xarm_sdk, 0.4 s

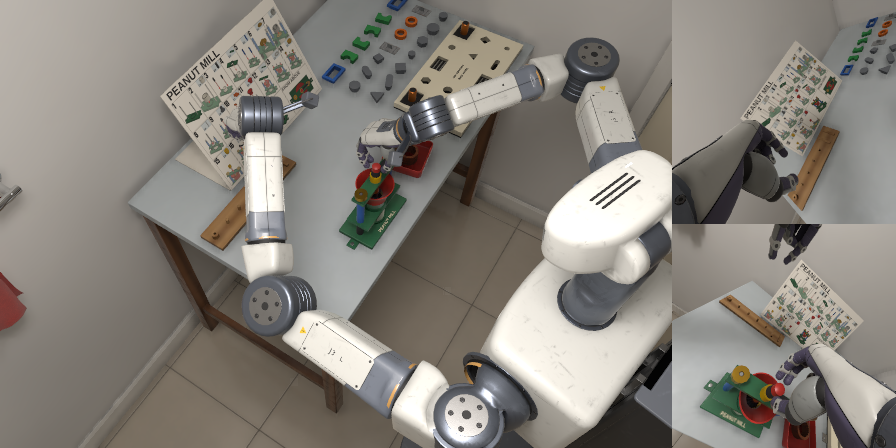R 562 -141 214, -1 0 -100, 98 20 -1, 24, tips 15 27 124, 24 66 126, 6 67 126, -10 41 64, -22 40 57. L 730 37 301, 0 1 -100, -94 33 0, 15, tips 15 -25 125, 15 -68 125, 6 -43 74, -10 -40 66, -21 -40 59. Base. Camera 45 480 1268, 38 -36 -85, -71 -70 -2
right.set_servo_cartesian([561.6, -141.4, 214.4, -179.7, 0.0, 101.3])
right.set_gripper_position(214)
right.move_thumb(14.5, 27.3, 124.4)
right.move_index(23.8, 66.4, 125.5)
right.move_middle(6.2, 66.6, 125.7)
right.move_ring(-10.0, 41.0, 64.1)
right.move_little(-22.0, 39.6, 57.4)
left.set_servo_cartesian([729.8, 37.2, 301.0, -179.9, 0.4, -109.3])
left.set_gripper_position(137)
left.move_thumb(15.3, -25.4, 124.6)
left.move_index(15.3, -68.3, 125.1)
left.move_middle(6.3, -43.4, 74.1)
left.move_ring(-9.8, -39.9, 66.1)
left.move_little(-21.1, -39.5, 59.0)
base.move(0.0, 0.0, 0.0)

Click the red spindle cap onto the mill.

right.set_servo_cartesian([561.1, -141.8, 230.5, -179.7, 0.0, 101.3])
right.set_gripper_position(119)
right.move_thumb(14.5, 32.3, 124.4)
right.move_index(23.8, 60.4, 125.5)
right.move_middle(6.2, 60.6, 125.7)
right.move_ring(-10.0, 40.1, 65.7)
right.move_little(-20.9, 38.6, 59.7)
left.set_servo_cartesian([729.5, 37.5, 301.1, -179.9, 0.4, -109.3])
left.set_gripper_position(138)
left.move_thumb(15.2, -25.5, 124.6)
left.move_index(14.7, -68.8, 125.5)
left.move_middle(6.3, -43.6, 74.4)
left.move_ring(-9.9, -40.0, 65.6)
left.move_little(-20.7, -39.5, 59.1)
base.move(-0.1, 0.0, 0.0)
